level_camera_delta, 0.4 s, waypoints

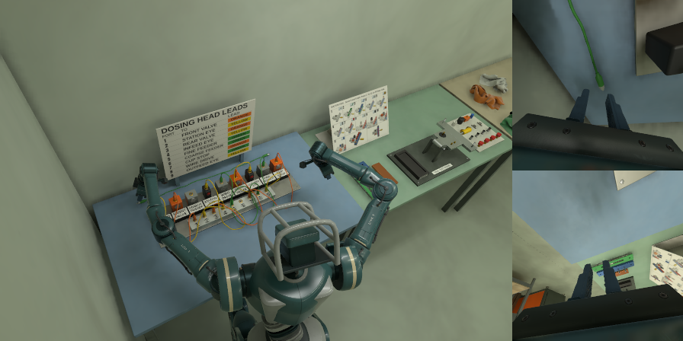R 407 1242 1007, 40 91 14, -31 -1 95, 20. L -448 1392 956, -34 94 2, 0 2 -100, 31. Base. Camera 1451, 5 77 63, 100 -7 0

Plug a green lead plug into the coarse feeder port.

R500500500 L502550498500498499500 B500500500
